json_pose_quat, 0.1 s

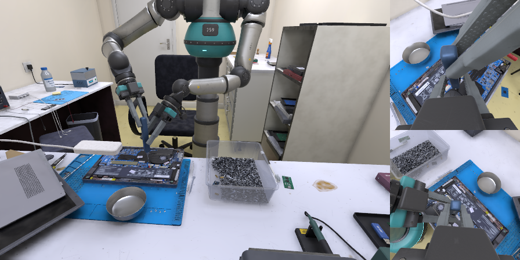R 387 -222 179, 40 41 -82, 70 -71 -1, 19. L 387 -215 113, 51 -51 -70, -71 -71 0, 36. Camera 992 -1 472, -89 -6 -46, -7 100 1
{"right": {"position": [0.387, -0.222, 0.179], "rotation": [0.117, -0.883, -0.362, -0.275], "gripper": 0.019}, "left": {"position": [0.387, -0.215, 0.113], "rotation": [0.150, 0.851, -0.352, 0.359], "gripper": 0.036}}

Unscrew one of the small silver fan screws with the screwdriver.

{"right": {"position": [0.387, -0.222, 0.183], "gripper": 0.001}, "left": {"rotation": [0.150, 0.851, -0.352, 0.360]}}
